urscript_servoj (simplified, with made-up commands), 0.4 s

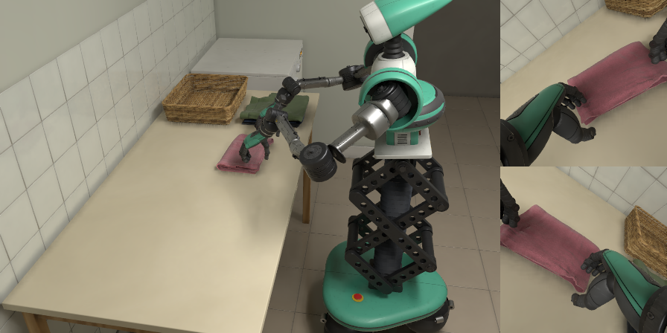R joints 41 44 -47 113 35 -76 55, 495 -131 60, -9 15 -98, 99 -2 -10, 54, tips 15 12 125, 21 82 125, 4 81 125, -13 81 122, -27 84 110. L joints 60 41 -69 108 38 -72 66, 503 67 63, -9 -14 -99, -100 4 9, 54, tips 15 -12 125, 21 -81 125, 4 -81 125, -13 -82 122, -28 -84 110. Torso joints 266. Base. Camera 113 1726 1046, 21 -83 -52, -97 -22 -4
right: servoj([0.7087, 0.7742, -0.8285, 1.9699, 0.6183, -1.3193, 0.9677])
right: rq_move(111)
right: set_thumb([0.015, 0.012, 0.125])
right: set_index([0.021, 0.082, 0.125])
right: set_middle([0.004, 0.081, 0.125])
right: set_ring([-0.013, 0.081, 0.122])
right: set_little([-0.027, 0.084, 0.110])
left: servoj([1.0403, 0.7069, -1.2082, 1.8923, 0.6656, -1.2634, 1.1492])
left: rq_move(112)
left: set_thumb([0.015, -0.012, 0.125])
left: set_index([0.021, -0.081, 0.125])
left: set_middle([0.004, -0.081, 0.125])
left: set_ring([-0.013, -0.082, 0.122])
left: set_little([-0.028, -0.084, 0.110])
set_torso([0.266])
set_base([0.000, 0.000, 0.0000])

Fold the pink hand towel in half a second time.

right: servoj([0.7073, 0.7608, -0.8345, 1.9316, 0.6118, -1.2829, 0.9470])
right: rq_move(112)
right: set_thumb([0.015, 0.013, 0.125])
left: servoj([1.0225, 0.7015, -1.2171, 1.8773, 0.6343, -1.2359, 1.1551])
left: rq_move(111)
left: set_thumb([0.015, -0.012, 0.124])
left: set_ring([-0.012, -0.082, 0.122])
left: set_little([-0.027, -0.083, 0.110])
